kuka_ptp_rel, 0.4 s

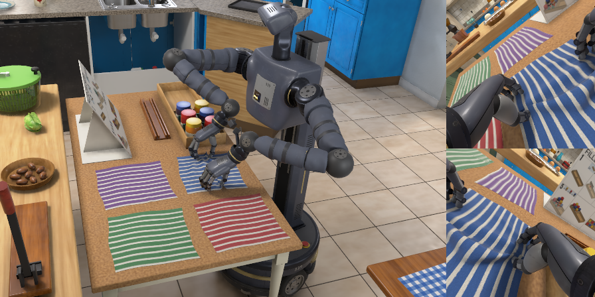R joints 100 8 -113 125 55 -91 143, 403 14 15, 5 11 -99, 95 -33 1, 38, tips 15 24 124, 21 73 125, 4 81 125, -12 72 122, -28 74 109. L joints 60 66 -71 128 53 -58 49, 462 190 16, -3 -12 -99, -94 33 -1, 44, tips 15 -21 124, 21 -76 125, 4 -83 125, -13 -76 122, -28 -78 109. Torso joints 581. Base. Camera 1258 1371 1035, -49 -70 -52, -84 54 5

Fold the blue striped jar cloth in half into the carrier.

R: GRIP(40.7)
R: SET_thumb({thumb_x -0.1, thumb_y -3.6, thumb_z 0.1})
R: SET_index({index_x 0.0, index_y 1.6, index_z 0.0})
R: SET_middle({middle_x 0.0, middle_y 1.7, middle_z 0.7})
R: SET_ring({ring_x 0.0, ring_y 2.6, ring_z 0.0})
R: SET_little({little_x 0.0, little_y 2.3, little_z 0.0})
L: PTP_REL {A1 0.00, A2 0.04, A3 0.01, A4 0.05, A5 -0.01, A6 0.01, A7 0.02}
L: GRIP(27.6)
L: SET_thumb({thumb_x 0.3, thumb_y -4.2, thumb_z -0.4})
L: SET_index({index_x 0.0, index_y 4.6, index_z -1.0})
L: SET_middle({middle_x 0.5, middle_y 4.3, middle_z -0.6})
L: SET_ring({ring_x 0.0, ring_y 4.3, ring_z 0.0})
L: SET_little({little_x -0.1, little_y 4.7, little_z 0.0})
